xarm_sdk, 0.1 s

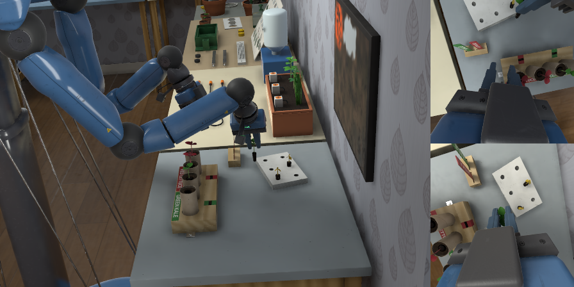R 591 27 141, 13 43 -89, 99 -12 9, 15. L 450 105 178, 39 -15 -91, -35 -94 1, 28. Base. Camera 561 -1430 880, -5 89 -45, 100 1 -9
right.set_servo_cartesian([590.5, 26.9, 140.5, 174.2, -25.9, 85.8])
right.set_gripper_position(134)
left.set_servo_cartesian([450.4, 105.2, 177.8, 179.5, -25.0, -20.2])
left.set_gripper_position(251)
base.move(0.0, 0.0, 0.0)

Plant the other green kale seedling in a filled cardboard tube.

right.set_servo_cartesian([556.3, -7.6, 152.8, 174.5, -25.9, 78.5])
right.set_gripper_position(117)
left.set_servo_cartesian([481.6, 143.8, 173.1, 180.0, -24.6, -12.1])
base.move(0.1, 0.0, 0.0)
